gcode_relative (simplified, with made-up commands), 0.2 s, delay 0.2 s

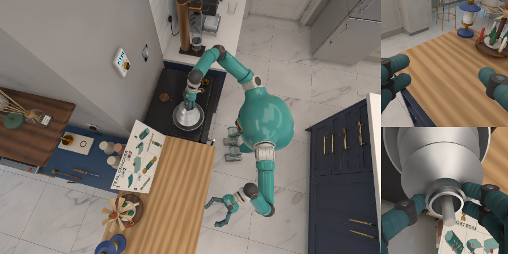R 518 -61 1175, 21 16 -96, -36 93 7, 37, tips 0 -27 145, 12 26 146, -12 26 147. L 400 559 1159, 81 49 -32, 52 -86 -1, 74, tips 0 46 146, 12 -45 146, -12 -45 147. Base. Camera 482 417 2135, 2 -33 -95, -100 2 -3

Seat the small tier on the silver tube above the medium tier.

T1 G91 G1 X0.9 Y0.0 Z-4.9 A0.0 B0.0 C0.0 S21.9
T2 G91 G1 X0.0 Y0.0 Z0.0 A0.0 B0.0 C0.0 S74.3
